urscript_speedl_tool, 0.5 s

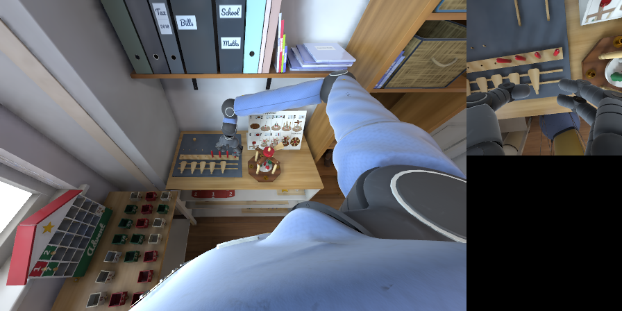R -29 803 624, -3 99 15, 98 7 -21, 46, tips 0 -35 159, 15 33 160, -15 34 160. Base. Head -23 53. Camera 979, 0 80 60, 100 0 0

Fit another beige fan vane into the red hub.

speedl(in_tool([-0.029, -0.060, 0.198, -0.06, -0.23, -0.65]), a=5)
rq_move(177)
set_thumb([0.000, 0.000, 0.000])
set_index([0.000, 0.000, 0.000])
set_middle([0.000, 0.000, 0.000])
set_base([0.000, 0.000, 0.000])
set_head([0.00, 0.00])
